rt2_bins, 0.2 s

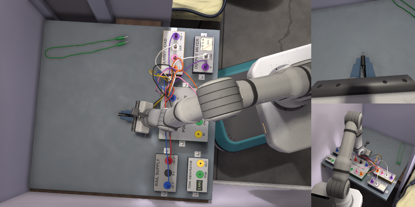R 647 -74 16, 67 -32 -67, -43 -91 0, 11. Base. Camera 551 51 1427, -2 -9 -100, -96 27 -1

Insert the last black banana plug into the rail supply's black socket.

0 128 128 132 129 127 128 255 128 128 128
